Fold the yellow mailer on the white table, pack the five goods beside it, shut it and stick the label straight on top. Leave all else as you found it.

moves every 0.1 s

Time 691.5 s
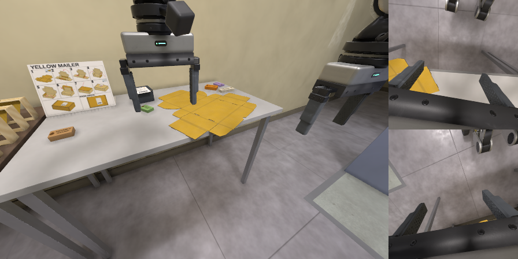C536 R570543309500600500404500471110e616506256 L483532317500600500404500471110e429490270 E482535

hold
E509510
E531534
E555560
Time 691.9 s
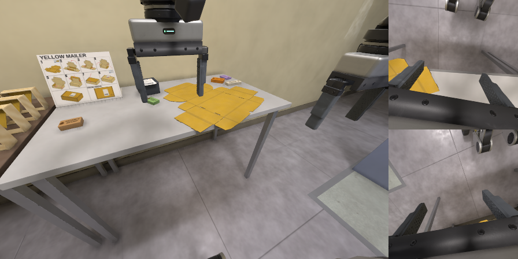C540 R576541304500600500402500478110e618504248 L490530318500600500402500478110e432488276 E486539

E568574
E560565
hold
hold
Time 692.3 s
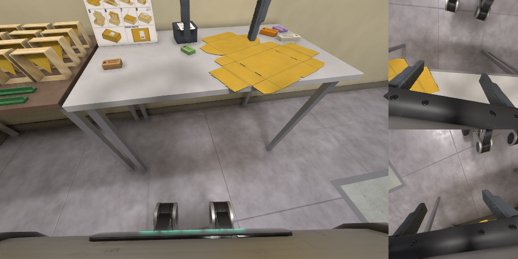C554 R591536287500600500400500500110e619499223 L510525320500600500400500500110e445483291 E499553

hold
hold
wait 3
R500499500 L500499500
R500496500e500496500 L500496500e500496500
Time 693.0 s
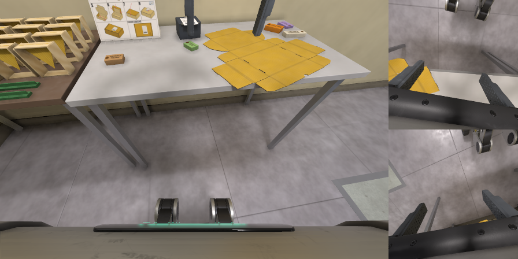C555 R592535286500600500400500502110e619498221 L512525320500600500400500502110e446482292 E500554

R500492500e500491500 L500492500e500491500
R500487500e500487500 L500487500e500486500
R500483500e500483500 L500483500e500483500
R500478500e500479500 L500478500e501480500
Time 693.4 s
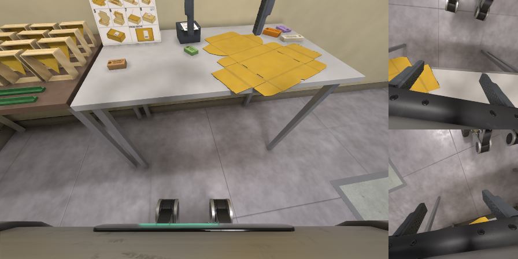C555 R592535286500600500400500502110e619498221 L512524320500600500400500502110e446482292 E500554

R500474500e499477500 L500475500e501478499
R500476500e499478500 L500476500e501479499
R500479500e500480500 L500479500e500480500
R500481500e500480500 L500480500e500480500
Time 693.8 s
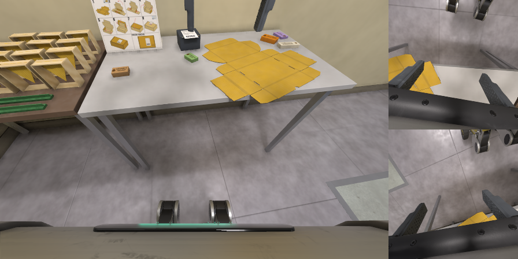C555 R592533286500600500400500502110e619497221 L512523320500600500400500502110e447482292 E500554

R500480500e500480500 L500480500e500480500
R500479500e500480500 L500480500e500480500
R500480500e500480500 L500481500e500480500
R500481500e500480500 L500480500e500480500
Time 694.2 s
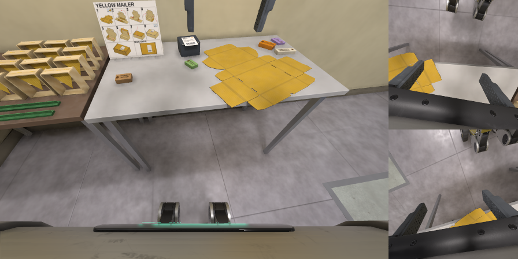C555 R592533286500600500400500502110e619498221 L512523320500600500400500502110e447483292 E500554

R500481500e500480500 L500480500e500480500
R500480500e500480500 L500480500e500480500
R500480500e500480500 L500481500e500480500
R500480500e500480500 L500480500e500480500
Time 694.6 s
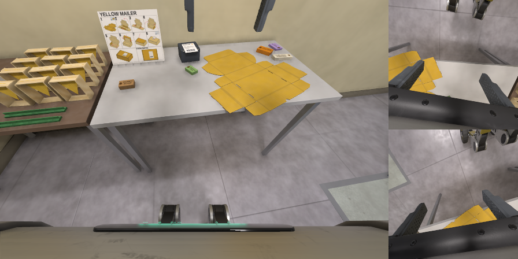C555 R592533286500600500400500502110e619498221 L512523320500600500400500502110e447483292 E500554

R500480500e500480501 L500480500e500480500
R500480500e500480501 L500480500e500480500
R500480500e500480500 L500480500e500480500
R500481500e500481500 L500481500e500480500
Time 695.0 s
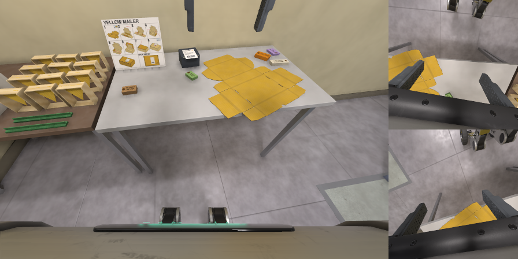C555 R592533286500600500400500502110e619498221 L512523320500600500400500502110e447483292 E500554

R500481500e500481500 L500481500e500481500
R500481500e500481500 L500481500e500481500
R500481500e500481500 L500481500e500481501
R500481500e500480500 L500481500e500480501
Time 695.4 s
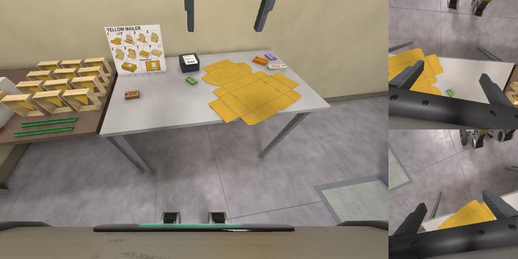C555 R592533286500600500400500502110e619498221 L512523320500600500400500502110e447483292 E500554

R500483500e501481500 L500483500e499480501
R500487500e502484500 L500487500e498482501
R500492500e501490500 L500492500e499488501
R500496500 L500496500
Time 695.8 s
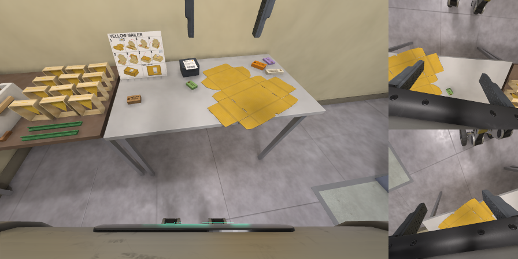C555 R592536286500600500400500502110e619499221 L512525320500600500400500502110e446483293 E500554

hold
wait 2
R500500500
hold
B499500495
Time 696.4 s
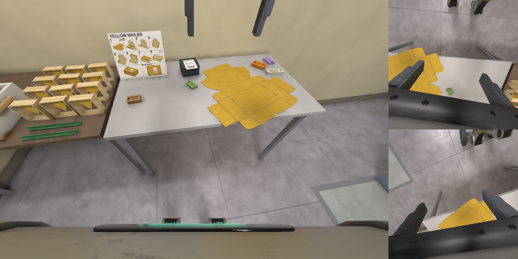C555 R592535286500600500400500502110e619498221 L512525320500600500400500502110e446482292 E500554

B497500486
B494500474
B492500463
R501499499 L501500499 B490500454
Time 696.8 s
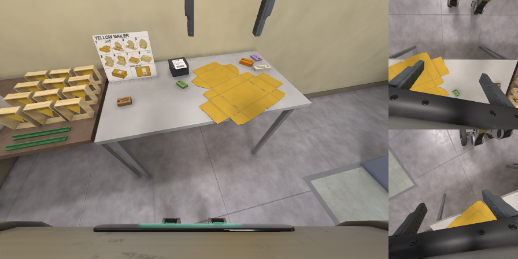C555 R592535286500600500400500502110e619498224 L512525320500600500400500502110e445482292 E500554

B489501446
R501500499 L501500500 B487501438
B486501432
L501499499 B485501428
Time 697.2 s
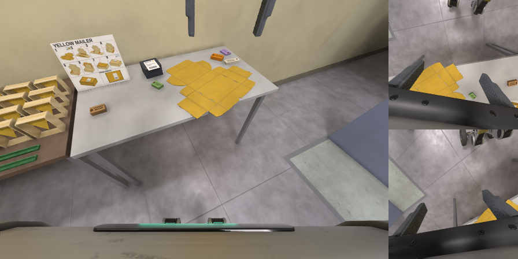C555 R592535286500600500400500502110e619498225 L512525320500600500400500502110e444482292 E500554

B484501425
B483501423
B484501423
B485501425
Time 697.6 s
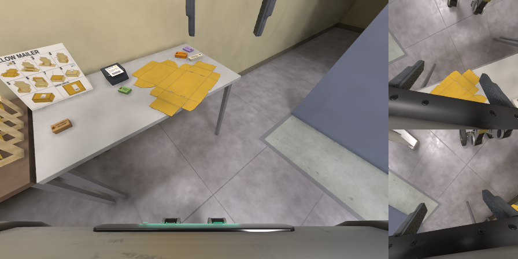C555 R592535286500600500400500502110e619499221 L512525320500600500400500502110e446482292 E500554

B485501429
B486501434
B487501440
B489501448
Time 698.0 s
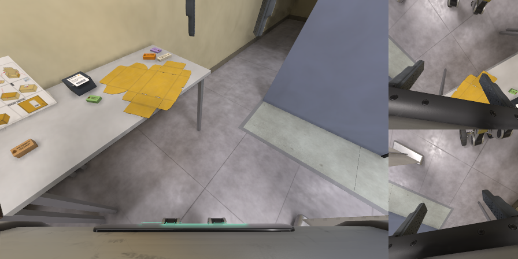C555 R592535286500600500400500502110e619499224 L512525320500600500400500502110e445482292 E500554

B491500457
B493500466
R499500501 L499500501 B495500477
B497500488
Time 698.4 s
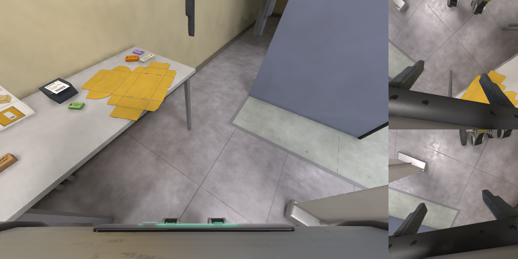C555 R592535286500600500400500502110e619498221 L512524320500600500400500502110e446482293 E500554

L498501501 B502500494
B509500490
L500500501 B518500480
L501500501 B527499469
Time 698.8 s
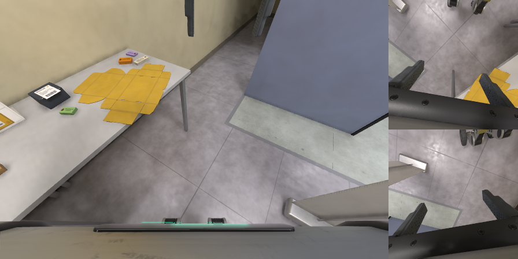C555 R592535286500600500400500502110e619498222 L512524320500600500400500502110e445482291 E500554

B536499459
B543498451
L501501501 B550497443
R501500500 B556497436
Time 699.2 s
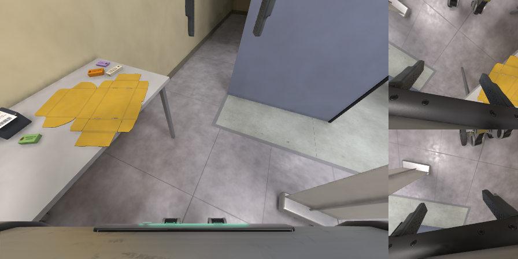C555 R592535286500600500400500502110e619498221 L512525320500600500400500502110e445482288 E500554

B560496430
B563496426
L501500500 B566495424
B567495423
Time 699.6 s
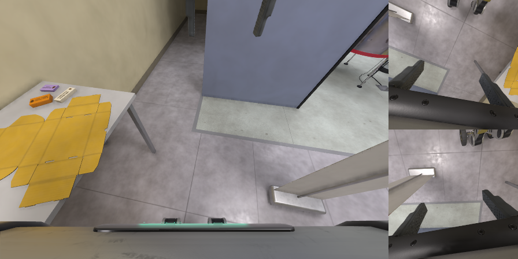C555 R592535286500600500400500502110e619498221 L512525320500600500400500502110e447482293 E500554

R501501500 B567495423
B565496425
B562496429
B557496434
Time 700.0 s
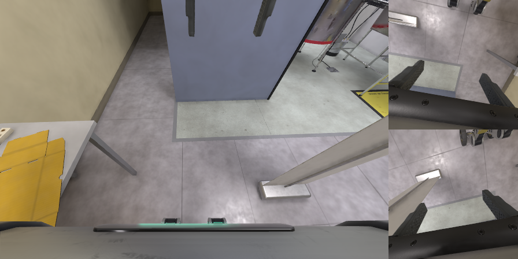C555 R592535285500600500400500502110e619499221 L512525320500600500400500502110e445482288 E500554

B552497440
B546498447
B539498455
R499499500 B530499464
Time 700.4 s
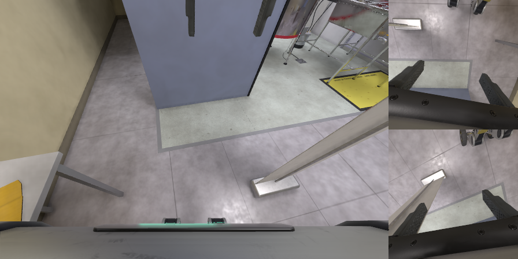C555 R592535285500600500400500502110e619499221 L512525320500600500400500502110e447482292 E500554

L500499499 B521499475
B513500485
R499500499 L498499499 B505500495
B501500503
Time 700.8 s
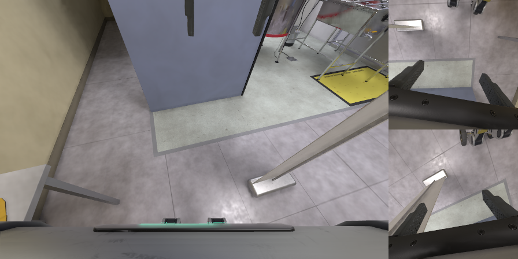C555 R592535286500600500400500502110e619498221 L512525320500600500400500502110e446482292 E500554

B502500509
B505500514
B507500518
R500500501 B509501523
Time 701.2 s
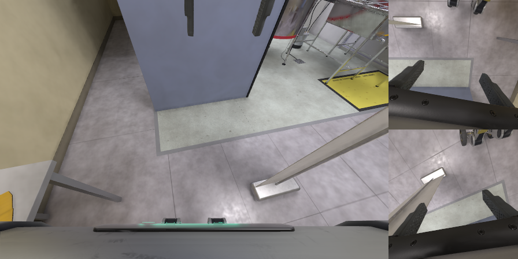C555 R592535286500600500400500502110e619498220 L512525320500600500400500502110e447482292 E500554

B511501528
R499500501 B513500533
B515500538
B516501542
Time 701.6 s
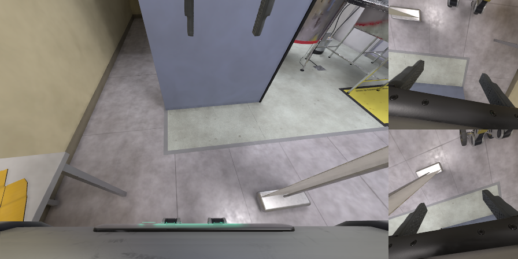C555 R592535286500600500400500502110e619498219 L512525320500600500400500502110e447482292 E500554

B517501546
B519501550
B521501555
R500500501 B522501559
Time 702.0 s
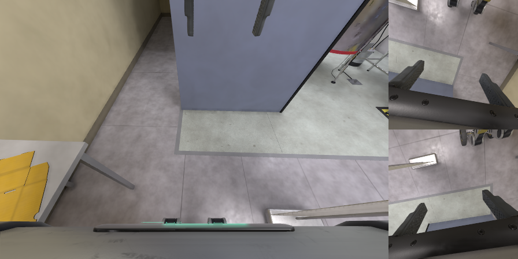C555 R592535286500600500400500502110e619498218 L512525320500600500400500502110e447482292 E500554

B523501562
L499500500 B524501565
L499500500 B525502568
B526502571
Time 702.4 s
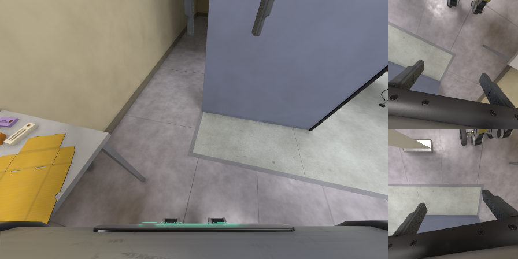C555 R592535286500600500400500502110e619498217 L511525320500600500400500502110e448482292 E500554

B528502574
B529502576
B529502578
B530502580
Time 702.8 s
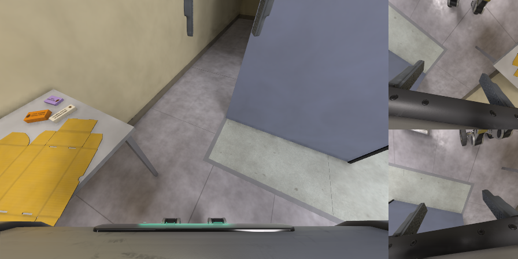C555 R592535286500600500400500502110e619498216 L511525320500600500400500502110e448482292 E500554

B530502582
R499500501 B531502583
L499500500 B531503583
B532503584
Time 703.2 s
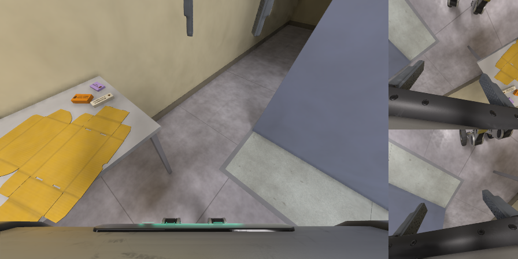C555 R592535286500600500400500502110e619498216 L511525320500600500400500502110e448482292 E500554

B532502585
B531502585
B531503584
B531503583
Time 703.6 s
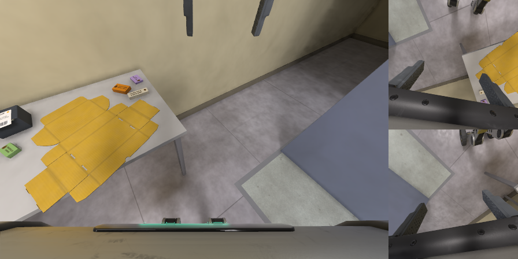C555 R592535286500600500400500502110e619498216 L511525320500600500400500502110e448482292 E500554

B531502582
B530502581
B530502580
B529502578
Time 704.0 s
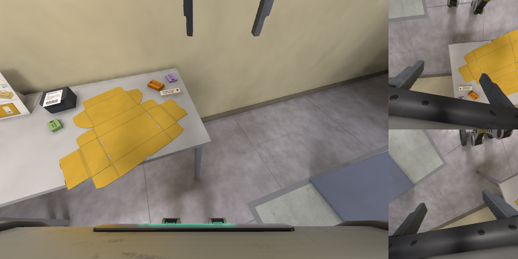C555 R592535286500600500400500502110e619498216 L511525320500600500400500502110e448482292 E500554

B528502576
B527502574
B527502571
B526502568
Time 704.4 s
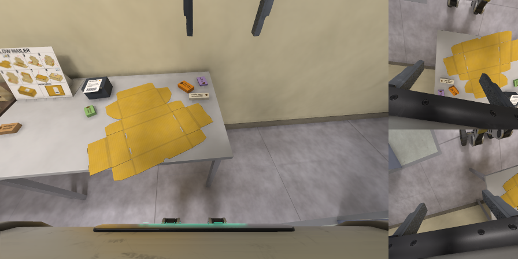C555 R592535286500600500400500502110e619498217 L511525320500600500400500502110e447482292 E500554

B524501565
R500500499 B522501561
L501500499 B521501557
B520501554
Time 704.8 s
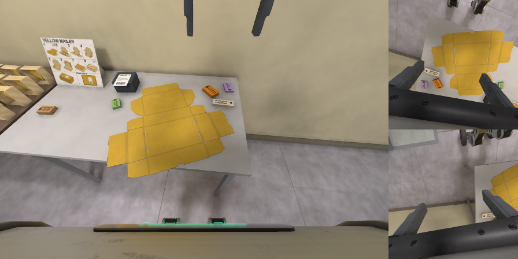C555 R592535286500600500400500502110e619498222 L511525320500600500400500502110e446482293 E500554

B519501550
B517501546
B516501541
B514500537
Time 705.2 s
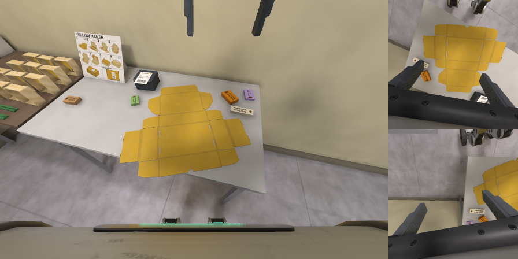C555 R592535286500600500400500502110e619498219 L512525320500600500400500502110e447482292 E500554

R501500499 B512500532
B510500528
B508500523
B507500518
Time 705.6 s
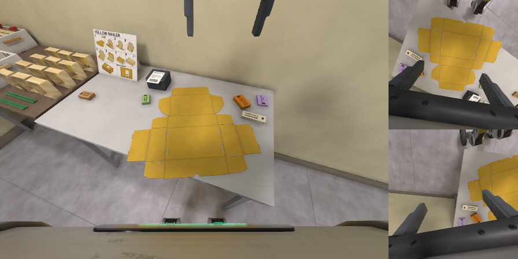C555 R592535286500600500400500502110e619498220 L512525320500600500400500502110e446482292 E500554

L501500499 B505500512
B503500507
hold
hold
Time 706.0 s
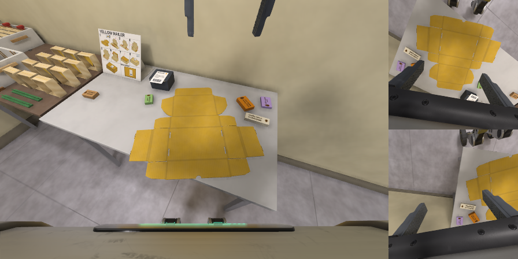C555 R592535286500600500400500502110e619498222 L512525320500600500400500502110e446482292 E500554

hold
hold
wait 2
R501503501500501500500
R503507502500502501500
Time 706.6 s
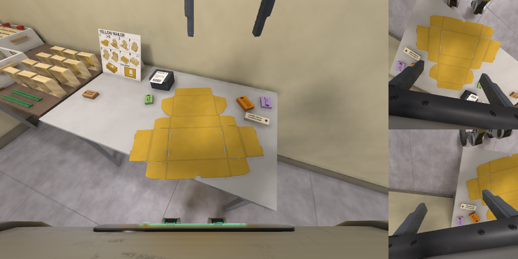C555 R592536286500600500400500503110e619498222 L512525320500600500400500502110e446482292 E500554

R504511503500503502500
R505515504500504502500
R505519505500505502500
R504523506500506502500e506516502
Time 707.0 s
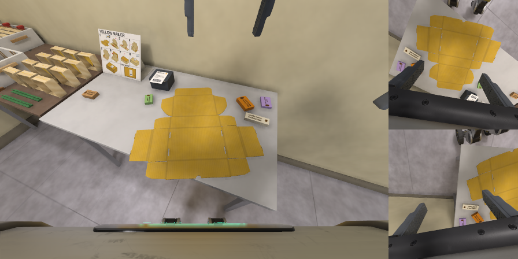C555 R594544288496600500401496510110e621503222 L512525320500600500400500502110e446482292 E500554

R504527507500506503500e507521504
R502531508499506503500e507522506
R499535508499505503500e506523508
R496538509499504503500e506524508
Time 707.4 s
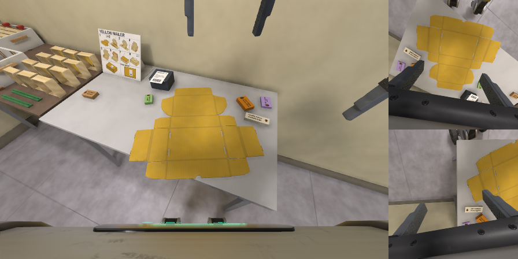C555 R595558291491600499402492518110e624513225 L512525320500600500400500502110e446482292 E500554

R492539509499504502500e505525512
R488540509498503502500e504525515
R484541510e503524519
R481540510e501522519
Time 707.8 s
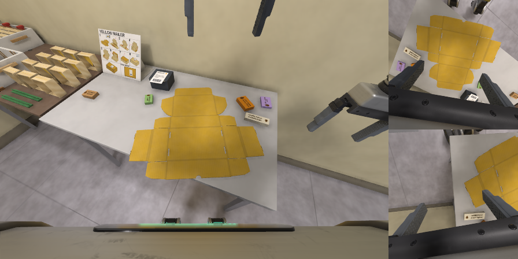C555 R589576296489599497403490522110e626524231 L512525320500600500400500502110e446482292 E500554

R477538508499499500500e500523521
R475537507499498500500e498520523 Le500500500
R474535507500496499500e496517525
R473532505501495498500e495514525
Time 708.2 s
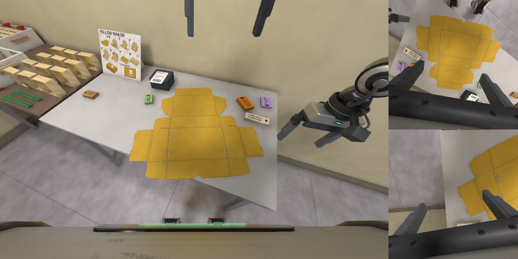C555 R578592299490599496402491518110e625533241 L512525320500600500400500502110e446482292 E500554

R473530502501495498500e494510524
R475526502501494498500e493509524
R477523501501494497500e493508523
R480520500502494497500e492506521
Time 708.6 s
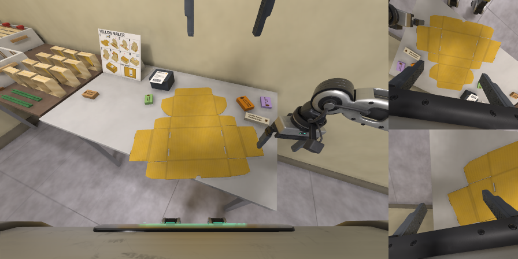C555 R567604300495600497401495509110e623537252 L512525320500600500400500502110e446482292 E500554

R482517499502494498500e493502518
R485514498502494498500e493502516
R488512498502495498500e493502514
R491510498501496498500e495499512
